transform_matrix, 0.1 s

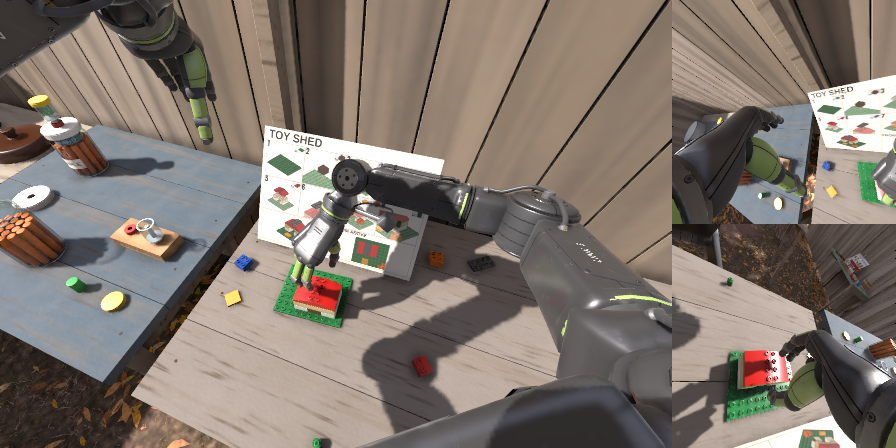R 419 -73 104, -1 0 -100, -48 88 1, 56, tips 15 11 124, 24 82 125, 6 82 125, -10 40 66, -21 39 59. L 528 56 431, 0 0 -100, -100 0 0, 96, tips 15 12 123, 21 -106 124, 4 -106 125, -13 -107 122, -28 -104 102. Base. Camera 99 -21 654, 62 -17 -77, -26 -96 0
right matrix: -0.877 -0.481 -0.009 0.419 -0.481 0.877 0.003 -0.073 0.006 0.007 -1.000 0.104; gripper: 0.056; thumb: 0.015 0.011 0.124; index: 0.024 0.082 0.125; middle: 0.006 0.082 0.125; ring: -0.010 0.040 0.066; little: -0.021 0.039 0.059
left matrix: 0.000 -1.000 -0.002 0.528 -1.000 0.000 0.001 0.056 -0.001 0.002 -1.000 0.431; gripper: 0.096; thumb: 0.015 0.012 0.123; index: 0.021 -0.106 0.124; middle: 0.004 -0.106 0.125; ring: -0.013 -0.107 0.122; little: -0.028 -0.104 0.102
base: 0.000 0.000 0.000

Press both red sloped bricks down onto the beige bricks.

right matrix: -0.941 -0.339 -0.007 0.416 -0.339 0.941 0.010 -0.071 0.004 0.012 -1.000 0.102; middle: 0.006 0.083 0.125; little: -0.021 0.040 0.059
left matrix: 0.000 -1.000 -0.002 0.528 -1.000 0.000 0.000 0.056 0.000 0.002 -1.000 0.431
